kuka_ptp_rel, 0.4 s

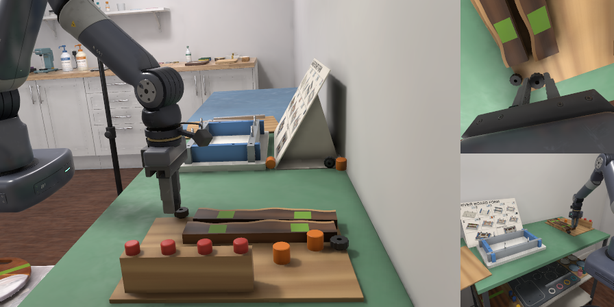R joints 21 49 80 0 51 -16, 526 -178 65, 0 0 -100, -8 -100 0, 29. Torso joints 509. Base. Camera 736 -913 379, -12 95 -28, 99 10 -7

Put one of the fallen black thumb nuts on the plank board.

PTP_REL {A1 5.54, A2 2.30, A3 -0.97, A4 0.26, A5 -1.28, A6 -2.94}
GRIP(0.9)
